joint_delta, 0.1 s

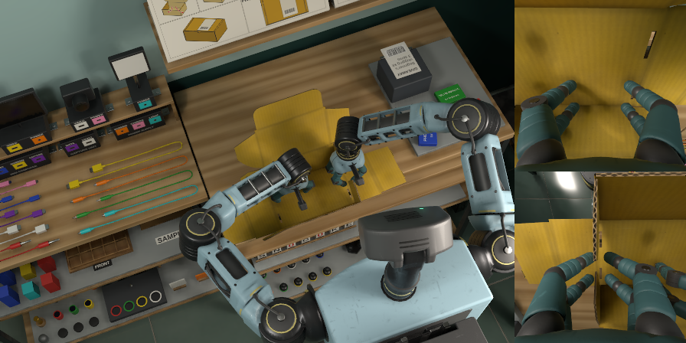R joints 114 17 -131 94 -65 57 151, 472 -77 869, 0 0 -100, -1 100 0, 10, tips 18 -14 131, 19 13 131, -19 14 131, -19 -17 131. L joints 89 28 -104 97 -106 71 164, 503 74 842, 22 0 -98, -1 100 0, 64, tips 19 40 131, 19 -40 131, -19 -40 131, -19 40 131. Torso joints 661. Base. Camera -290 302 2504, 46 -9 -88, -32 -94 -8

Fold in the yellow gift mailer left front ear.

R496495502492502502498492t500505500i500496500m500495500r500504500 L494500494496489491502485t500496500i500509500m500500500r500500500 B500500500
